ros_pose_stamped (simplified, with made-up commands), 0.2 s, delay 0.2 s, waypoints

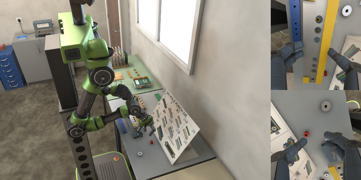R 305 -257 937, 0 0 -100, -94 33 0, 38, tips 0 -28 146, 12 26 146, -12 28 147. L 282 -49 939, -1 0 -100, 100 0 -1, 51, tips 0 34 145, 12 -34 146, -12 -34 146. Base. Camera -26 -1121 1935, 24 78 -57, 95 -31 -2
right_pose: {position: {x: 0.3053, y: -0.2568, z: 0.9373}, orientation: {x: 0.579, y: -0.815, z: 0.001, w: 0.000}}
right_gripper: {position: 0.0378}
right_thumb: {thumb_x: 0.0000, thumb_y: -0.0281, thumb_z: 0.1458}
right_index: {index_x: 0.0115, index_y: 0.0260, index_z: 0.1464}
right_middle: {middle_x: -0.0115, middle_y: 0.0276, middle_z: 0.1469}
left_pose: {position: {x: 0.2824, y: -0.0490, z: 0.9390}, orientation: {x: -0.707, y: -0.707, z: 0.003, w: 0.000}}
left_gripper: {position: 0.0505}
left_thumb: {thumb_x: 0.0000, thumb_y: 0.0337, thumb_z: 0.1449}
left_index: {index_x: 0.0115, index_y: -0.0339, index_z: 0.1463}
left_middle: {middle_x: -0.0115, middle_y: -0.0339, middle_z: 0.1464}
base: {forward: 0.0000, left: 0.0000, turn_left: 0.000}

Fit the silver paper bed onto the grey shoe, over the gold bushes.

right_pose: {position: {x: 0.3053, y: -0.2562, z: 0.9375}, orientation: {x: 0.579, y: -0.815, z: 0.001, w: 0.000}}
right_gripper: {position: 0.0382}
right_thumb: {thumb_x: 0.0000, thumb_y: -0.0288, thumb_z: 0.1457}
right_index: {index_x: 0.0115, index_y: 0.0258, index_z: 0.1462}
right_middle: {middle_x: -0.0115, middle_y: 0.0275, middle_z: 0.1469}
left_pose: {position: {x: 0.2813, y: -0.0508, z: 0.9331}, orientation: {x: -0.712, y: -0.702, z: 0.003, w: 0.000}}
left_gripper: {position: 0.0355}
left_thumb: {thumb_x: 0.0000, thumb_y: 0.0175, thumb_z: 0.1415}
left_index: {index_x: 0.0115, index_y: -0.0202, index_z: 0.1435}
left_middle: {middle_x: -0.0115, middle_y: -0.0202, middle_z: 0.1436}
base: {forward: -0.0007, left: 0.0002, turn_left: 0.000}
